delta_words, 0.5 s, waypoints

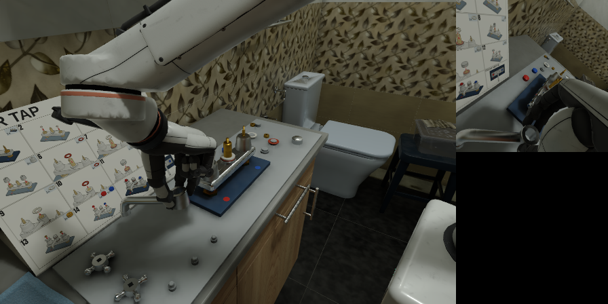R -110 350 424, -1 100 0, 40 0 92, 28, tips 22 39 177, 34 89 178, 8 89 177, -14 61 79, -31 59 72. Base. Camera 453, -1 52 86, 100 2 0

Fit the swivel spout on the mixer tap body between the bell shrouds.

R right 18 up 43 away 30 tipaway 1 ccw 34 close 15t501531490i498485495m500487495r499500500l501500500 B500500500
